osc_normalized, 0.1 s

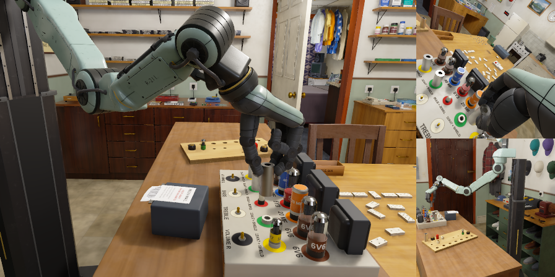R 775 -113 189, 3 4 -100, 73 68 5, 18, tips 20 37 148, 31 75 150, 8 73 149, -13 52 67. Base. Camera 863 -609 388, -38 88 -29, 92 40 1

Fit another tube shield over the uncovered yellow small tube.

[0.053, -0.083, -0.013, 0.000, 0.000, 0.000, 0.95, 0.000, 0.000, 0.000, 0.000, 0.000, 0.000, 0.000, 0.000, 0.000, 0.000, 0.000, 0.000, 0.000, 0.000, 0.000]
